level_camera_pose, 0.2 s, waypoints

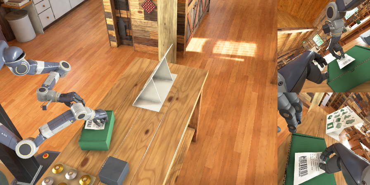R -319 1074 964, 1 100 0, 64 0 77, 10, tips 15 34 125, 24 60 126, 7 59 125, -10 40 66, -21 39 60. L -440 1016 1048, 60 80 -5, -80 60 6, 21, tips 15 -29 124, 24 -64 125, 6 -65 125, -10 -40 66, -21 -39 60. Base. Camera 1169, -6 66 75, 100 9 0
R420769491501600500564500577010t500500500i500500500m500500500r500500500l500500500 L390754512560580495420560506021t500500500i500500500m500500500r500500500l500500500 B500500500

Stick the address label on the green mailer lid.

R420772491499600499564502577018t499499500i501507502m501506503l501500499 L392752525553585496415553507021
